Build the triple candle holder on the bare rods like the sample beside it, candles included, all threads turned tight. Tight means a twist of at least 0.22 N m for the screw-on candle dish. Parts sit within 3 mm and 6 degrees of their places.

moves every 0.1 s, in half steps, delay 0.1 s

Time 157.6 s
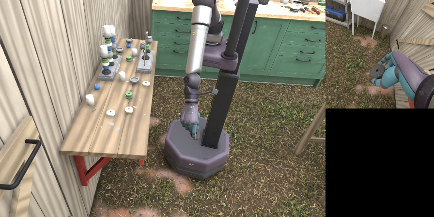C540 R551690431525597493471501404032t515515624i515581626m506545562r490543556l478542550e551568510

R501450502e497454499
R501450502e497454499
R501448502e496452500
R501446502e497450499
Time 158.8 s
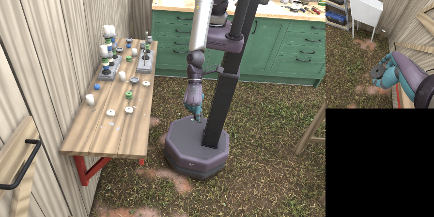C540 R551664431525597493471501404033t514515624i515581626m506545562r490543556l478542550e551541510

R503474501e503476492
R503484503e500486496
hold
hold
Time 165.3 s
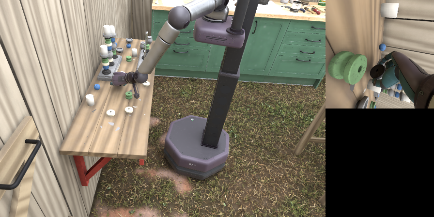C540 R447701537483559579402500479033t516515624i515580626m506545562r490543556l478542550e526590508

R506510487t500512499
R505510485
R506512487
R504510488
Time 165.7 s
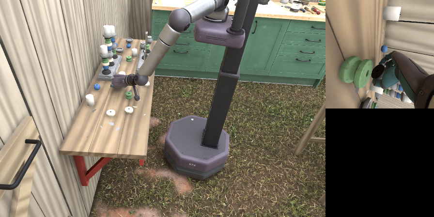C540 R448703534483559579402500479032t515515624i515580626m506545562r490543556l478542550e526592508

R505512490
R505512492
R504510494
Rt501509499i501491499
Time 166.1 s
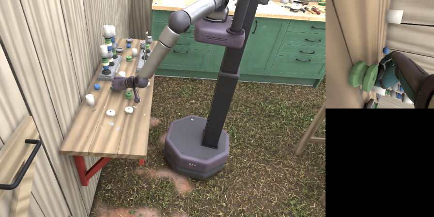C540 R448705532483559579402500479032t515515624i515580626m506545562r490543556l478542550e526595509

Rt500503500i500497500
Rt500499500i500501500
Rt500497500i500503500
Rt500495500i500505500
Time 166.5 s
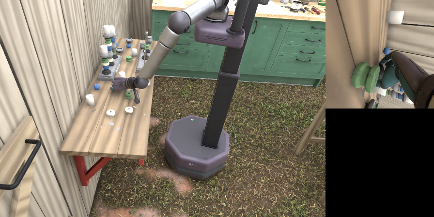C540 R448705532483559579402500479035t515513624i515582626m506545562r490543556l478542550e526595509

Rt500487500i500511500m500499505r500498504l500498504
Rt500490500i500508500m500499506l500499503
Rt500494500i500504500m500501507r500498507l501498506
Rm500500506l501499503
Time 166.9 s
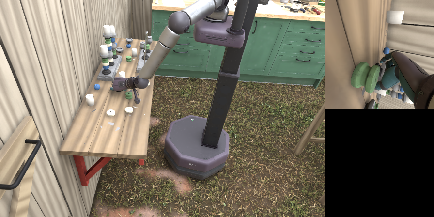C540 R448705532483559579402500479050t515503625i515591626m506544568r490541560l478540554e526595509

Rm500500505r500500504l500500502
Rm500499504r500500502l500500502
Rr500500502
Rr500500502
Rl500500502
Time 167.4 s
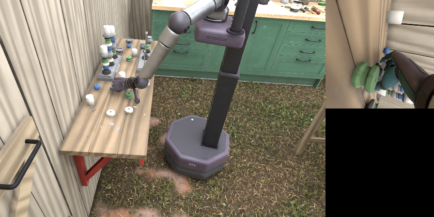C540 R448705532483559579402500479050t515503625i515591626m506544574r490541565l478539558e526595509

R503494501
R503480501500502500500
R500458500496504500500t500502500i500498500
R500434500486508497500t500503500i500497500l501500500
R499418503477508496500t500502500i500498500
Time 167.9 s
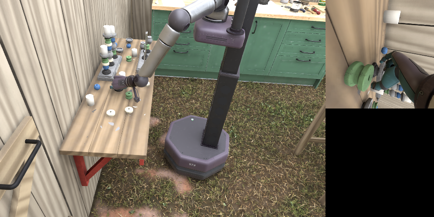C540 R448700532485562577402500481047t515504625i515589626m506544574r490541566l478540559e526588508

R501422504466504494500t500503500i500498500e504394499
R502440506461496493500t500499500i500501500e512408498
R505464507459488492500t500504500i500497500e528440485
R505480509460482492500t500499500i500501500e542478471
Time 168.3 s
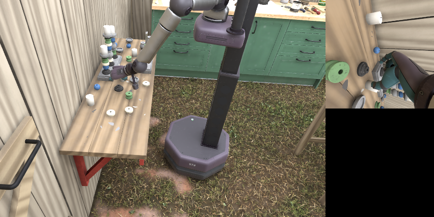C540 R448690532487577562402499480046t515505625i515588626m506544574r490541566l479540559e527572508

R506492511467484491500e540502470
R509498514473490491500i500501500e506488498
R509502514477494491500e457462540
R507502512478494493500e424440576
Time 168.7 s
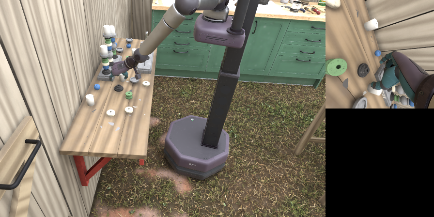C540 R448689533486587548404500473046t515505625i515589626m506544574r490541566l479540559e532572505

R504502509474498493500e412436600
R503500507467504491500
R502498506462514491500
R501496508463522493500
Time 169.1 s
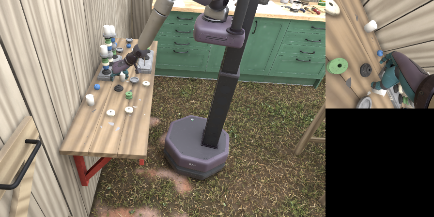C540 R449690534492595531403500474046t515505625i515588626m506544574r490541566l479540559e514559525

R503496507466530494500
R503498507471536496500
R503500507473540497500
R503500507476540498500
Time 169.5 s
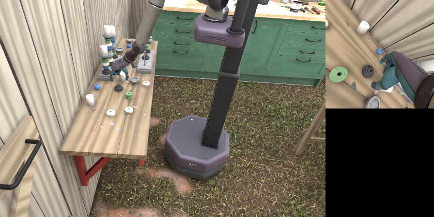C540 R450690534499599513400500494046t515505625i515588626m506544574r490541566l479540559e509556535

R502500506477542500500
R505500507479542502500
R505502507480542503500
R505502507481542505500
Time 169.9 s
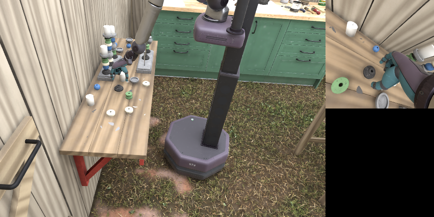C540 R450691534500600500402500519046t515505625i515588626m506544574r490541566l479540559e508556536

R505502507481542505500
R505502507481544507500
R506502504481544507500
R508502503484544508500
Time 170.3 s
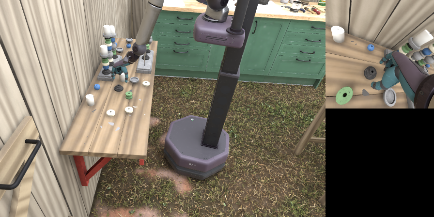C540 R450691535495599489410500544046t515505625i515588626m506544574r490541566l479540559e508557536

R508502503485542510500
R508504505485542512500
R508504505483542513500
R507504506482542515500
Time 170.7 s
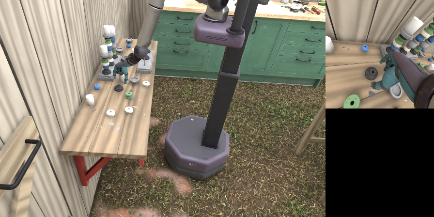C540 R450692535485597482424500565046t515505625i515588626m506544574r490541566l479540559e507559536

R506504504483540517500
R507506502486536518500
R507512502487530516500
R507522502490522512500
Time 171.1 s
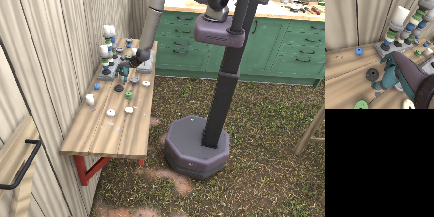C540 R451693535471593478440500580046t515505625i515588626m506544574r490541566l479540559e507562536

R505520502493512509500
R503514503498506505500
hold
R503500501
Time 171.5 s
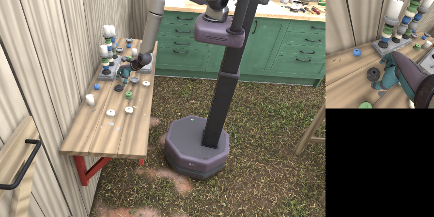C540 R451696535466591477445500584046t515505625i515588626m506544574r490541566l479540559e506565535

hold
hold
R498508501
R495520498t500499500i500501500
R492538497t500504500i500497500
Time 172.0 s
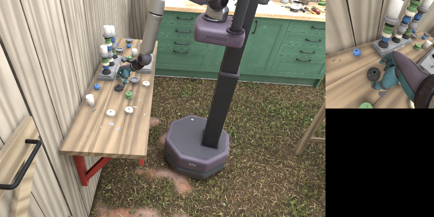C540 R450698535466591478445500584046t515505625i515588626m506544574r490541566l479540559e506567535

R492546495t500503500
R494544496t500503500
R495534498t500503500i500497500
R497520499t500503500i500497500
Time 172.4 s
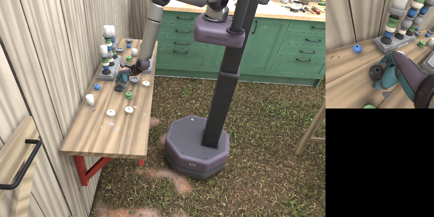C540 R449705534466591478445500584041t515508625i515585626m506544574r490541566l479540559e505574535

Rt500503500i500497500
Rt500504500i500496500
hold
hold
hold
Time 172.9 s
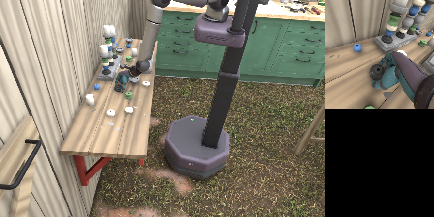C540 R448706534466591478445500584040t516509624i515583626m506544574r490541566l479540559e505575535

Rt499504500i500496500
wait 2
Ri500496500
Rt500504500i500496500
Rt499500500
Rt500503500i500498500
Rt500508500i500493500m500500498r500500499l500500499
Rt500512499i501489499m500500497r500500497l500500497
R504504500t500512499i501488499m500500497
Rt500512499i501488498m500500497r500500497
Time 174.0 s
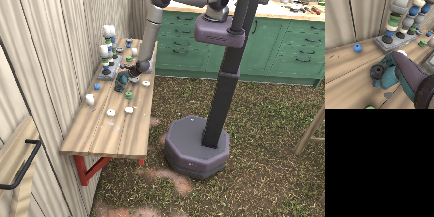C540 R448706534466591478445500584034t516513624i516579626m506544572r490541564l479540558e505575535

R504502500t499512499i500488499m500500497r500500497l501501498
Rm500500497l501501498
Rt499512499m500500497r500500497l501501498
Rm500500497l500500498
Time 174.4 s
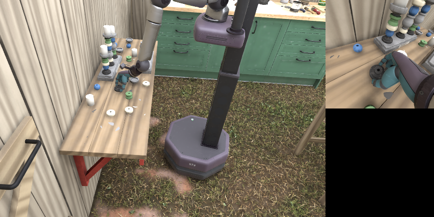C540 R448706534466591478445500584033t516513624i515578626m506544568r490541560l479541555e505575535

Rm500500497r500501497l500500498
hold
Ri501488498m500501497r500501498l500501498
hold
R504500500r499501498
R504486500
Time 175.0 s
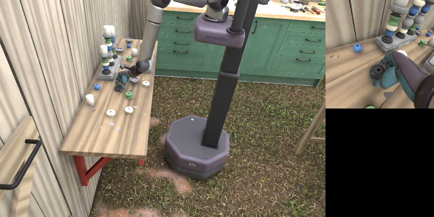C540 R448706534466591478445500584033t516513624i515578625m506545563r490542557l479541552e505575535

R504468500
R504450500
R506446498
R513456489
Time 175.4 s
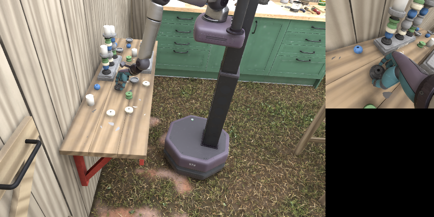C540 R449700534466591478445500584033t515513624i515578625m506545563r490542556l478542551e505569535

R523470476
R541486456
R554492441
R565498430
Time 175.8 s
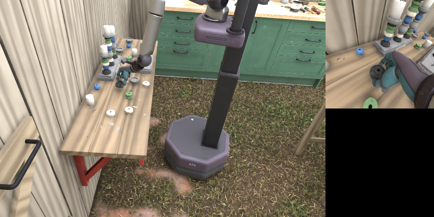C540 R453696529466591477445500584033t515513624i515578625m506545563r490542556l478542551e508565532

R567498429e530500454
R557498437e527500460
R546500452
R528508472
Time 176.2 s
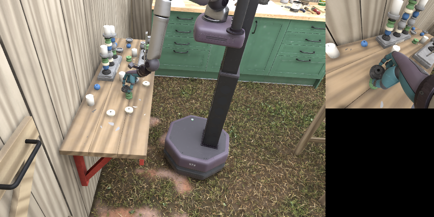C540 R462696518466591478445500584033t515513624i515578625m506545563r490542556l478542551e512565526

R517516487
R507514495
Rt501510499i501492499r500501500
Rt500503500i500497500r500501500
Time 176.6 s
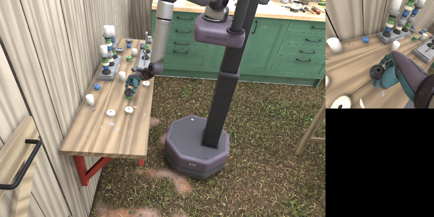C540 R466698514466591478445500584033t515513624i515578625m506545563r490542556l478542551e513567524

Rt500499500i500501500r500499500
Rt500497500i500503500r500499500
Rt500495500i500505500
Rt500492500i500509500m500499505r500500503l500499501
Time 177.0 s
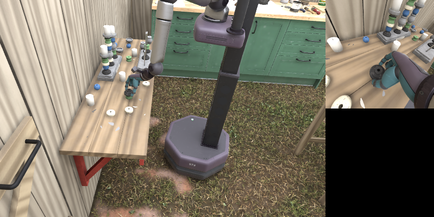C540 R466698514466591478445500584037t515511625i515581625m506545563r490542556l478542551e513567524

Rt500495500i500506500m500498507r500499504l501498506
Rt500498500m500499509r500499507
Rm500500506l500499503
Rm500501504r500500504l500500502
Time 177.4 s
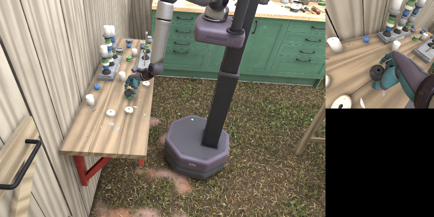C540 R466698514466591478445500584045t515505625i515587625m506543571r490541562l479539557e513567524

Rr500500502l500500502
Rr500500502
Rm500500501l500500502
Rr500500501
hold
R503502503
R503508503t500504500i500495500
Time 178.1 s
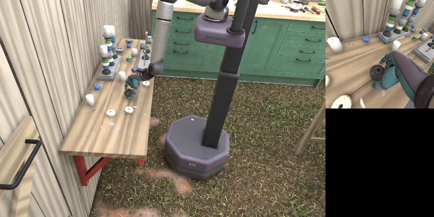C540 R466698514466591478445500584045t515506625i515587625m506544574r490540566l478539560e513567524

hold
Ri500495500
Rt500503500i500495500
Rt500503500i500495500
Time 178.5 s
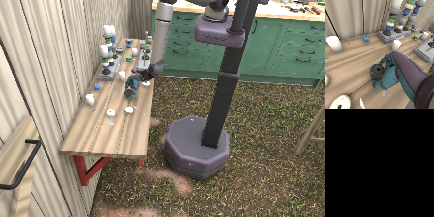C540 R466699514466591478445500584039t515509625i515583625m506544574r490540566l478539560e513568523

Rt500503500i500495500
Rt500504500i500495500
Rt500501500i500498500
Rt500506499i500494499m500500498r500500499l501500499
Rt500511499i501490499m500500497r500500497l501500497
Rt500512499i501489499m500500497
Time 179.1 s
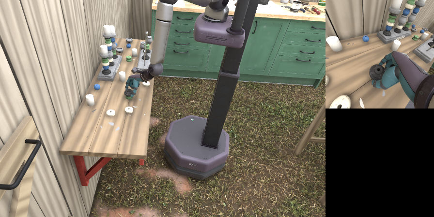C540 R466699514466591478445500584035t515511624i515578625m506544574r490540566l478539559e513568523

Rt500513499i501488498m500500497r500500497
Rt501513499i501487498m500500497r500500497l501500498
Rm500500497l501500498
Rm500500497r500500497l500500498
Rm500500497l500500498
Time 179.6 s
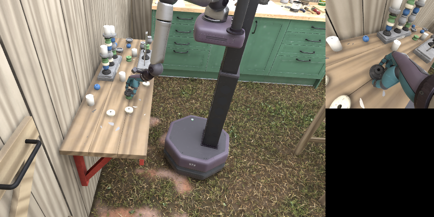C540 R466699514466591478445500584033t515512624i515577625m506544568r490540561l479539555e513568523

Rm500500497r500501497l500500498
hold
Rm500500497r500501498l500501498
hold
hold
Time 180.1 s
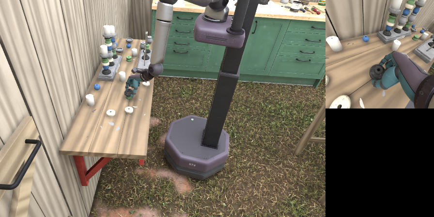C540 R466699514466591478445500584034t515512624i515577625m507544564r490541557l479540552e513568523

Rm500501499r499501499l500501499
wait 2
R505486507
R508472514
R514460537
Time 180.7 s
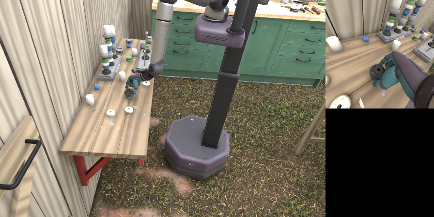C540 R466698515466591478445500584034t515512624i515577625m506545562r490542556l478541551e513568523

R521456561
R529454587
R534452605
R536446612
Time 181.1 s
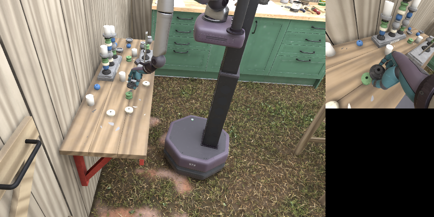C540 R469691525466591478445500583034t515512624i515577625m506545562r490542556l478541551e513560527

R536442612
R536438611
R538438610
R538440612
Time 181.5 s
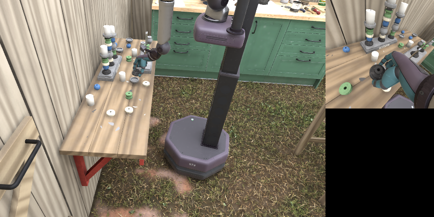C540 R476680547466591477445500583034t515512624i515577625m506545562r490542556l478541551e512546537

R539444614
R537444614
R537444614
R538444612e507450581
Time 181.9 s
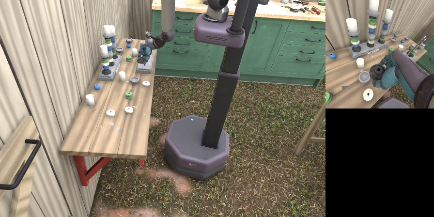C540 R482670566466591477445500583034t515512624i515577625m506545562r490542556l478541551e511537551

R539446614e511452584
R537456614e506464590
R536470612e500476594
R533488603e491496589
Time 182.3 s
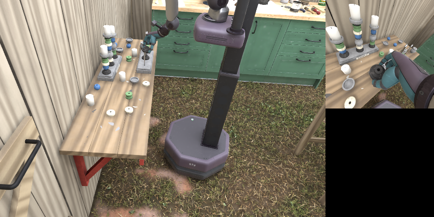C540 R488663583466591478445500584034t515512624i515577625m506545562r490542556l478541551e512531562

R526502586
R516510560
R510512537
R505508518
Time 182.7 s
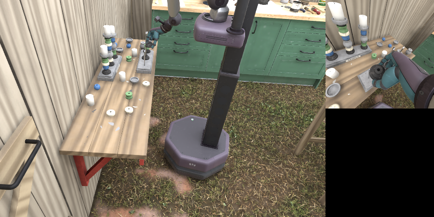C540 R491663598466591477445500584034t515512624i515577625m506545562r490542556l478541551e510532577

hold
hold
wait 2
R485500493
R470502484
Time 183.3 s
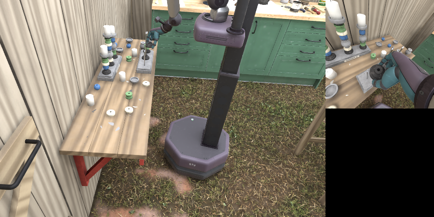C540 R492664599466591477445500584034t515512624i515577625m506545562r490542556l478541551e510533578

R459506477
R462510478
R473516485
R484518491
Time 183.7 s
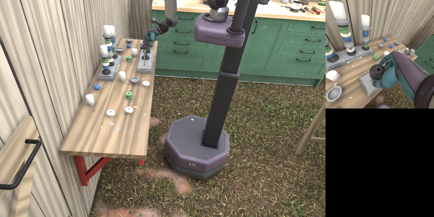C540 R486665595466591477445500584034t515512624i515577625m506545562r490542556l478541551e510533574

R497514497
hold
R503506501
R503508501
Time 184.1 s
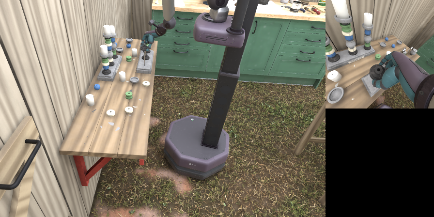C540 R483668594466591478445500584034t515512624i515577625m506545562r490542556l478541551e508536573

R501510502
R501510502
hold
hold
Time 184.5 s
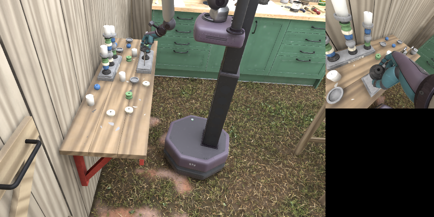C540 R483670594466591478445500584034t515512624i515577625m506545562r490542556l478541551e507538573

R503500501
hold
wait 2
R503512501
R503528501
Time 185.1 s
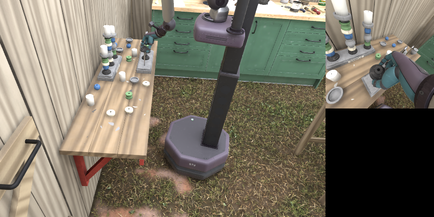C540 R483670594466591478445500584034t515512624i515577625m506545562r490542556l478541551e506538573

R503546501
R503560501
R504574500e463582499
R504586500e463596499
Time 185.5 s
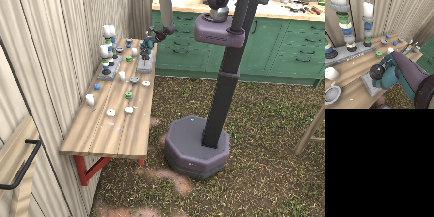C540 R483678594466591478445500584034t515512624i515577625m506545562r490542556l478541551e503546574

R503588501e467596498
R503580501
R503560501
R503540501t501510499i501491499r500501499
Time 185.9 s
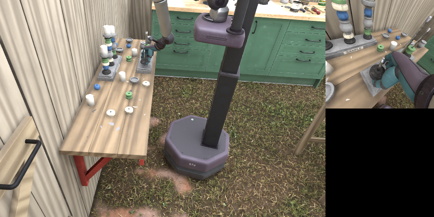C540 R483694594466591477445500583034t515512624i515577625m506545562r490542556l478541551e496565574

R503522501t500503500i500497500r500501500
R503510501t500499500i500501500r500499500
Rt500497500i500503500r500499500
Rt500495500i500505500
